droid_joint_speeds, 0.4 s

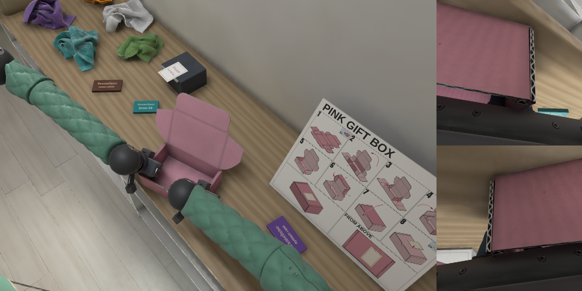R joints 87 44 -118 121 -143 63 -93, 694 -155 22, 52 3 -86, -16 99 -6, 30. L joints 73 36 -102 120 -144 84 -79, 668 61 23, 51 8 -86, -15 99 1, 11. Torso joints 797. Base. Camera 310 -502 1037, 45 36 -82, 63 -78 0

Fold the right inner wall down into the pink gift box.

[0.01, -0.06, -0.03, -0.01, -0.02, 0.14, -0.02, 0.73, 0.00, 0.00, 0.00, 0.00, 0.00, 0.00, 0.00, 0.93, 0.000, 0.000, 0.000, -0.002]
